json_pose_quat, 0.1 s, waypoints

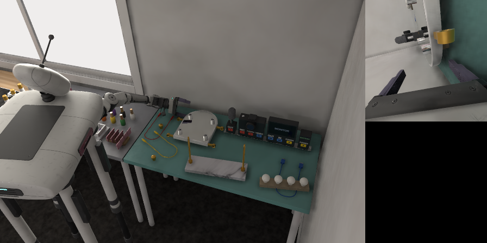R 812 -452 71, -15 -97 -18, 2 18 -98, 110. Base. Camera -825 -754 1415, 74 15 -66, 14 -99 -8
{"arm": {"position": [0.812, -0.452, 0.071], "rotation": [0.052, -0.057, -0.766, 0.639], "gripper": 0.110}, "base": [0.000, 0.000, 0.000]}

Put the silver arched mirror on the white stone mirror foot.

{"arm": {"position": [0.811, -0.471, 0.071], "rotation": [0.054, -0.056, -0.768, 0.636]}, "base": [0.000, -0.001, 0.000]}
